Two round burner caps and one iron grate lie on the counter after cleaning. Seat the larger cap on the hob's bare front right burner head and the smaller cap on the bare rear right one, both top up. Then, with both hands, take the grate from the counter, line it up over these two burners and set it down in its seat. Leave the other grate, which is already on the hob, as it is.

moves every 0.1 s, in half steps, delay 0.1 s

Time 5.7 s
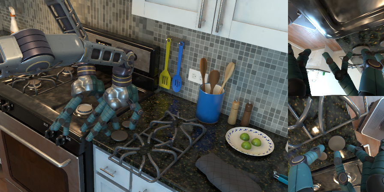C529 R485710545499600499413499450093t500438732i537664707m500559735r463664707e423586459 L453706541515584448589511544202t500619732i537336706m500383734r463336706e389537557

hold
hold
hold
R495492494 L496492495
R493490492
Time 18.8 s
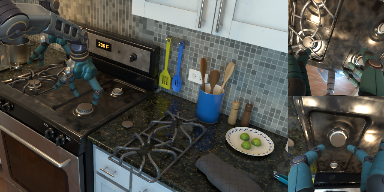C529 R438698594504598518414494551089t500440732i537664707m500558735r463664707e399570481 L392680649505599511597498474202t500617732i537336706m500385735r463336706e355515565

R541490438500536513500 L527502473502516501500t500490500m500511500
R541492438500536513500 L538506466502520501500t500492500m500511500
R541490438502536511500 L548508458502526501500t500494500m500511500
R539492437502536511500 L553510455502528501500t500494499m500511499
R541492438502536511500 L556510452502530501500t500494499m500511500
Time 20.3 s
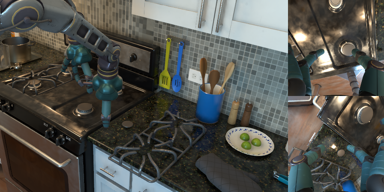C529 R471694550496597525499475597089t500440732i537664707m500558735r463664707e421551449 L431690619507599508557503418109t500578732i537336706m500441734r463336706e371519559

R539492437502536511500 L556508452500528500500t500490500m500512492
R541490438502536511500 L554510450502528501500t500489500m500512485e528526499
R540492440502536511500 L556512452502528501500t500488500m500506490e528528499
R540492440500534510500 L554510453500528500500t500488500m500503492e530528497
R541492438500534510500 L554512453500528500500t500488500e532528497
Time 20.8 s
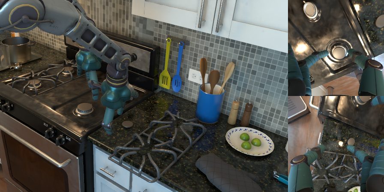C529 R481693535496596528533474591089t500440732i537664707m500558735r463664707e425547438 L446694607507600507534504406076t500563732i537336706m500458722r463336706e377524557

R540492440502536511500 L554510453500530500500t500488494e532528497
R539492437502536511500 L556510452500530500500t500488488
R539492437502536511500 L554510453501528498500t500492490m500501499
R538492439502534511500 L554512450501528498500t500499504i500502502m500504498r500502502
R538492439502534511500 L554512453500528500500t500500501i500501500m500499500r500501500
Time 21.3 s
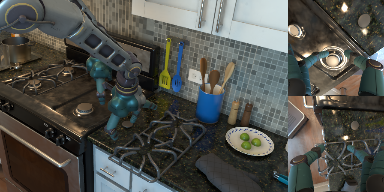C529 R492692521497595531563478575089t500440732i537664707m500558735r463664707e429545429 L460698596507600505508505400058t500546722i537336707m500460718r463336707e385529555

R540490440503536510500 L554510453500530500500t500497494m500499500
R541492438503536510500 L556510452500530500500t500496496i500501501m500502500r500501501
R538494439502536511500 L556510452502528501500t500500496i500495496m500499501r500495496
R540492440502536511500 L556510452503528500500t500501496i500495496r500495496
R540492440502536511500 L554512453501528498500i500496496r500496496
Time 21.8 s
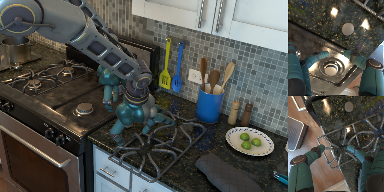C529 R503691506498594534585484549089t500440732i537664707m500558735r463664707e431544420 L475702585507600504482505402054t500544720i537339710m500461718r463339710e393536552

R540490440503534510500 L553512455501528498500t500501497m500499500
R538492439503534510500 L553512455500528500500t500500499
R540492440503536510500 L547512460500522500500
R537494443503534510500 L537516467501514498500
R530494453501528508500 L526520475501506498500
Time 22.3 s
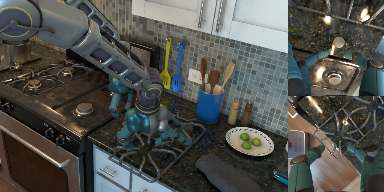C529 R513690491501593536598492519089t500440732i537664707m500558735r463664707e433544413 L489706574506600502459504409056t500544716i537336707m500460719r463336707e401545549

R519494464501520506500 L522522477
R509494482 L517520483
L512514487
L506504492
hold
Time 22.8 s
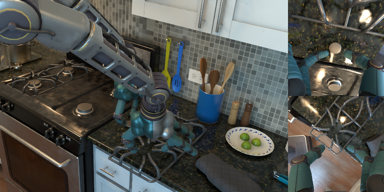C529 R517689486502593537600495507089t500440732i537664707m500558735r463664707e434544409 L494712570506600502458505409056t500544716i537336707m500460719r463336707e406551546

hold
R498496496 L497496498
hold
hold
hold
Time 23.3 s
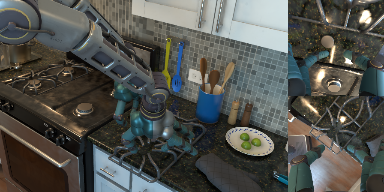C529 R517689485502593536600495508089t500440732i537664707m500558735r463664707e434544409 L494712570507600502458505409056t500544716i537336707m500460719r463336707e406551546

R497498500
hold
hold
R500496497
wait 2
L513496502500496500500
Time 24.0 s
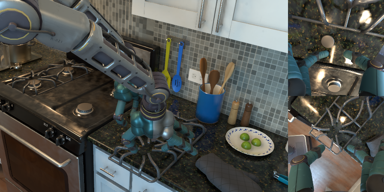C529 R518690486502593536600495508089t500440732i537664707m500558735r463664707e434544410 L494712570507600502458505409056t500544716i537336707m500460719r463336707e406551546

L527496507500490500500
L539498511500484500500
L542500514501482498500
L542500514501482498500
L536502509501486498500
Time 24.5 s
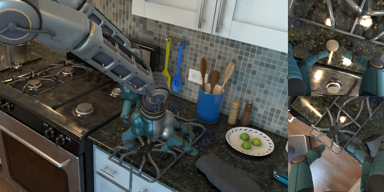C529 R518690486502593536600495507089t500440732i537664707m500558735r463664707e434544410 L501712572506600502467504406056t500544716i537336707m500460719r463336707e409557544

L521506505501492498500
L509512502502496497500
L500514500
L497512498
L497510498
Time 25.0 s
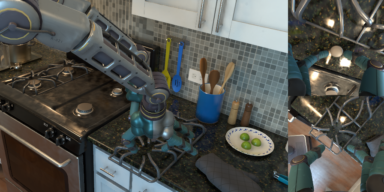C529 R518690486502593536600495508089t500440732i537664707m500558735r463664707e434544410 L507715574506600503474504403056t500544716i537336707m500460719r463336707e413565543

L498510499t500498496m500502495
L498508499t500491492m500508492
L498506499t500488492m500511493
L498504496m500509496
L498502496t500504505i500501501m500499501r500501501
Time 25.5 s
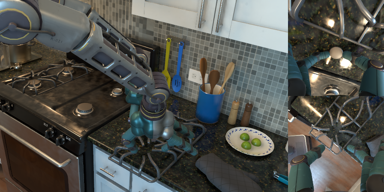C529 R518690486502593536600495508089t500440732i537664707m500558735r463664707e434544410 L507718574506600503474505403043t500537710i537336707m500466712r463336707e413567543

L497504498t500505506i500506505m500502499r500506505
L497506498i500510508r500510508
Lt500500501i500510508m500503496r500510508
R498496499 Lt500499499i500509507m500503497r500509507
L497504498t500494494i500507505m500508497r500507505
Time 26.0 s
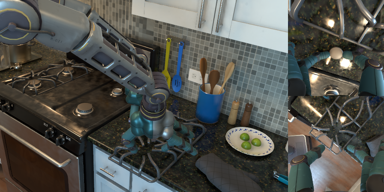C529 R518690486502593536600495508089t500440732i537664707m500558735r463664707e434544410 L507719574506600503474505403046t500539712i537345714m500465711r463345714e413567543

Lt500494495
Li500503502m500508499r500503502
L497500498
hold
hold
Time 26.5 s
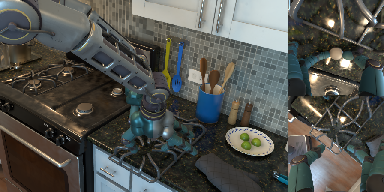C529 R517690486502593536600495508089t500440732i537664707m500558735r463664707e434544410 L507719574507600503474505403045t500538709i537352719m500465711r463352719e413567543

L497492498e502516504
L497482498e499508504
L497470498m500508497e500502503
L498458496i500502502m500508496r500502502e498490499
L498442499500498500500i500504503m500509496r500504503e496482499
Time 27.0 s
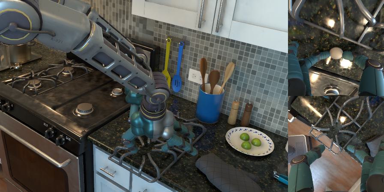C529 R518690486502593536600495508089t500440732i537664707m500558735r463664707e434544410 L507717574507600504474505404043t500538708i537352719m500466712r463352719e412565543

L495432506500494500500t500495498i500507504m500510496r500507504
L486446522500484500500t500494498i500506504r500506504
L480464537501472498500i500507504m500511495r500507504
L473484547503466500500i500507504m500512495r500507504
L473492550503464500500t500493497i500507504m500513494r500507504
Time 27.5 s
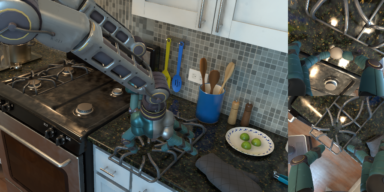C529 R517690486502593536600495508089t500440732i537664707m500558735r463664707e434544410 L505705578507600505485506401043t500538709i537360724m500466712r463360724e409556544

L473496550502462497500i500508504r500508504
L473494550502462497500t500492497i500508504m500514494r500508504
L470494550504464498500i500507503r500507503
L473494550504464498500i500505502r500505502
L473494550504464498500
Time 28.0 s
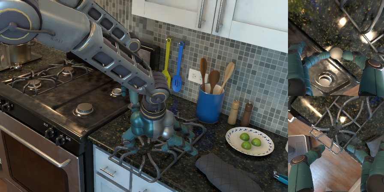C529 R518690486502593536600495508089t500440732i537664707m500558735r463664707e434544410 L498705592507599509518507402043t500538709i537372730m500466712r463372730e407554545

L475494551505464496500
L473494550505464496500i500502501r500502501
L473494550506462499500
L473494550504462498500
L474496548504464498500
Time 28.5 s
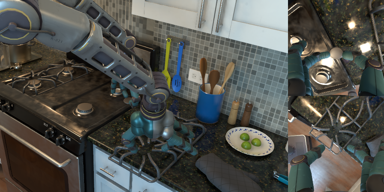C529 R518690486502593536600495508089t500440732i537664707m500558735r463664707e434544410 L492705605505599513550509414043t500538709i537375732m500466712r463375732e407554546

L472496551505464496500
L474496548505464496500
L473494550507464498500
L474494548504464498500
L474494548504464498500
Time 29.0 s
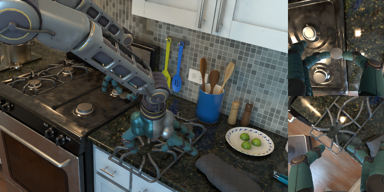C529 R518690486502593536600495508089t500440732i537664707m500558735r463664707e434544410 L485705619503598517576509435043t500538709i537376732m500466712r463376732e407557548

L472496551504464498500
L473496550505464496500e501534518
L475494551505464496500
L473496550505464496500
L474496548505464496500
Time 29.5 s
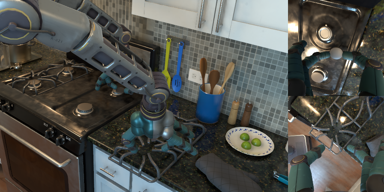C529 R518690486502593536600495507089t500440732i537664707m500558735r463664707e434544410 L479704632499598519593508464043t500538709i537376732m500466712r463376732e406562552

L473496550505462496500
L475494551505464496500
L481496556504472498500m500515493
L493498557504480498500
L500500550503490500500
